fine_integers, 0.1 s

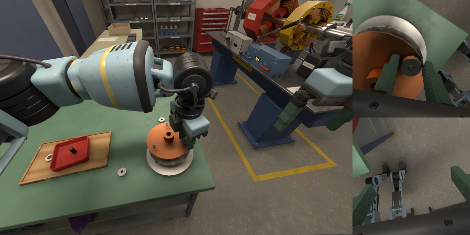R 376 -300 231, -1 0 -100, 0 -100 0, 110. L 422 -40 120, 0 0 -100, -91 -42 0, 35. Base. Camera 189 -3 450, 71 -2 -70, -3 -100 0
37611,-30034,23139,-31412,-1,89,11000,42153,-3951,12049,26464,-16860,21,3489,0,0,0

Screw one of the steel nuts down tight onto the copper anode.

37614,-30030,23149,-31412,-1,85,11000,42166,-3960,12080,29735,-10028,37,3488,-8,-1,0
